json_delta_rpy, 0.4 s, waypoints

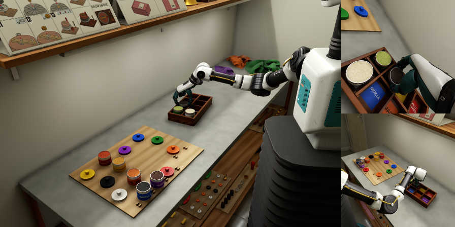R 506 -533 64, 0 0 -100, 100 3 0, 50, tips 15 12 125, 24 78 125, 6 77 125, -10 43 56, -22 42 51. Base. Camera 429 857 792, 9 -86 -50, -99 -10 -1

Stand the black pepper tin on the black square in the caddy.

{"arm": {"position": {"x": 0.1, "y": 0.0, "z": -0.1}, "grip": 0.71, "thumb": {"thumb_x": -0.1, "thumb_y": -5.5, "thumb_z": 0.0}, "index": {"index_x": 0.0, "index_y": 10.0, "index_z": 0.0}, "middle": {"middle_x": 0.0, "middle_y": 14.4, "middle_z": -0.1}, "ring": {"ring_x": 0.0, "ring_y": -1.3, "ring_z": 5.4}, "little": {"little_x": 0.9, "little_y": -2.2, "little_z": 6.2}}, "base": {"forward": -0.1, "left": 0.0, "turn_left": 0.0}}
